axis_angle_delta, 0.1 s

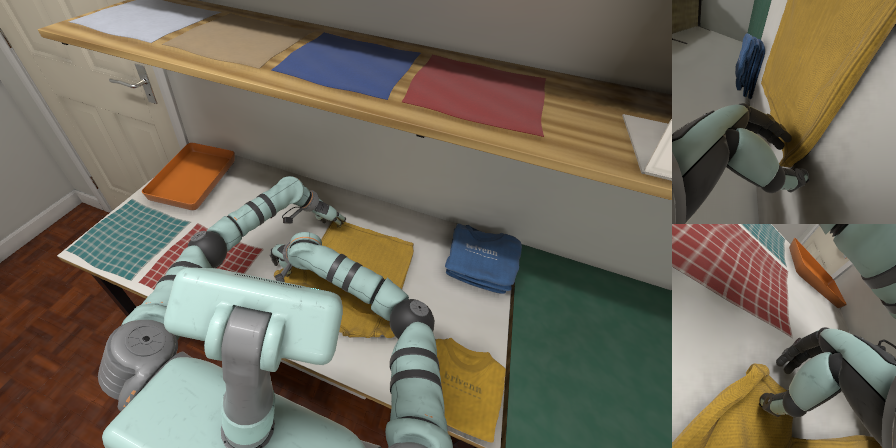R 512 200 823, 2 3 -100, 47 88 3, 37, tips 12 14 104, 18 64 105, 3 64 105. L 737 141 820, 41 -5 -91, -8 99 -9, 37, tips 13 -14 104, 18 -64 105, 4 -64 105. Base. Camera 27 -124 1641, 64 22 -74, 38 -92 5

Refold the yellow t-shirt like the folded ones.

right position: 0.1 0.1 -0.5; rotation: 0.37 -0.92 -0.12 0.2; gripper: 3.7; thumb: 0.0 0.0 0.0; index: 0.0 0.1 0.0; middle: 0.0 0.0 0.0
left position: 0.1 0.0 -0.4; rotation: -0.77 -0.56 0.30 0.1; gripper: 3.7; thumb: 0.0 0.0 0.0; index: 0.0 0.0 0.0; middle: 0.0 0.0 0.0
